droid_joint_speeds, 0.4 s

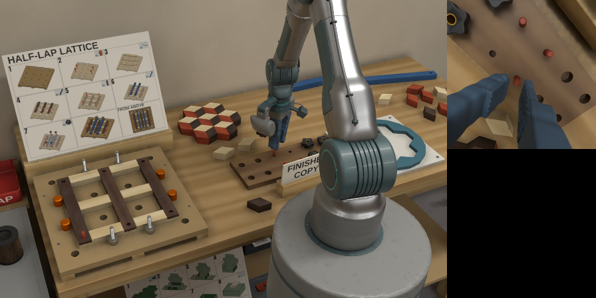R joints 11 41 116 0 24 -43, 504 -94 69, 0 0 -100, -52 86 0, 18. Torso joints 298. Base. Camera -657 631 1077, 72 -34 -60, -41 -91 2

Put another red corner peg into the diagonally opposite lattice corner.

[-0.01, 0.01, 0.00, 0.00, -0.01, 0.01, 0.80, 0.000, 0.000, 0.000, 0.000]
